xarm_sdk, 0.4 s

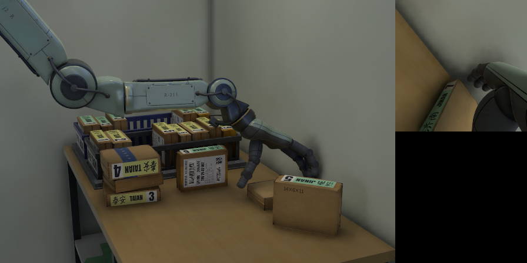R 739 -233 37, -6 -37 -93, 98 -17 1, 115, tips 19 -35 135, 27 147 134, 5 145 136, -16 148 131. Base. Camera -22 -1221 521, 46 84 -27, 88 -48 -1
arm.set_servo_cartesian([738.8, -233.5, 36.8, 179.6, 21.9, 79.8])
arm.set_gripper_position(850)
arm.move_thumb(19.1, -35.3, 134.5)
arm.move_index(27.2, 146.9, 134.3)
arm.move_middle(5.0, 145.5, 135.8)
arm.move_ring(-16.1, 147.7, 131.0)
base.move(0.0, 0.0, 0.0)

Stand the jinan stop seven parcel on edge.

arm.set_servo_cartesian([740.3, -241.3, 19.0, 179.6, 21.9, 79.3])
arm.move_thumb(19.2, -35.2, 134.6)
arm.move_index(27.2, 146.1, 134.7)
arm.move_middle(5.0, 149.8, 134.0)
arm.move_ring(-16.0, 147.2, 130.9)
base.move(0.1, 0.0, 0.0)
